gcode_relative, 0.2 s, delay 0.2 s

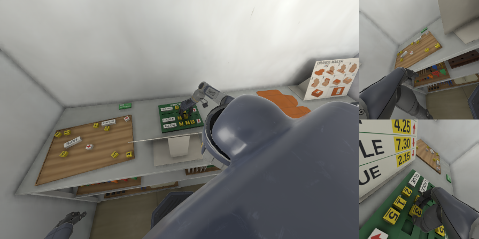R 430 -492 42, 0 1 -100, 57 82 1, 21, tips 16 30 124, 24 66 125, 7 65 125, -11 43 56, -22 42 51. L 280 210 153, 0 0 -100, -94 33 0, 96, tips 15 12 123, 21 -106 124, 4 -106 125, -13 -107 122, -28 -104 102. Base. Head -47 52. Camera 83 -56 705, 42 -45 -79, -73 -69 0

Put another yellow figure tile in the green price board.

T1 G91 G1 X0.1 Y-0.2 Z-3.1 A0.1 B0.0 C2.8 S6.0
